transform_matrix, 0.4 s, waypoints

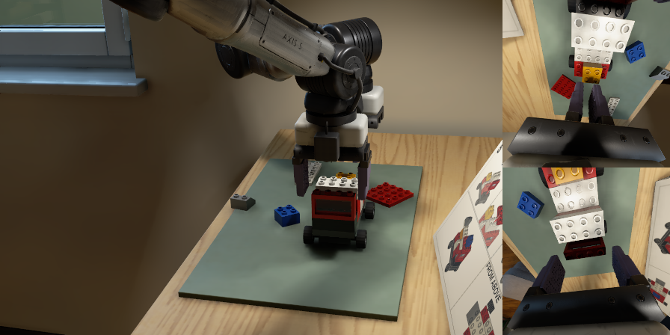R 488 -91 115, 0 1 -100, 98 21 0, 77. L 470 34 120, 0 1 -100, -99 -13 0, 13. Base. Camera 842 -959 537, -45 81 -38, 88 47 -6
right matrix: -0.206 0.979 0.002 0.488 0.978 0.206 0.006 -0.091 0.005 0.003 -1.000 0.115; gripper: 0.077
left matrix: 0.126 -0.992 0.000 0.470 -0.992 -0.126 0.007 0.034 -0.007 -0.001 -1.000 0.120; gripper: 0.013
base: 0.000 0.000 0.000

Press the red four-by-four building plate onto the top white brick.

right matrix: -0.225 0.974 0.004 0.542 0.974 0.225 -0.001 -0.172 -0.002 0.004 -1.000 0.133
left matrix: -0.342 -0.940 -0.002 0.501 -0.940 0.342 -0.003 0.110 0.003 0.001 -1.000 0.117; gripper: 0.059
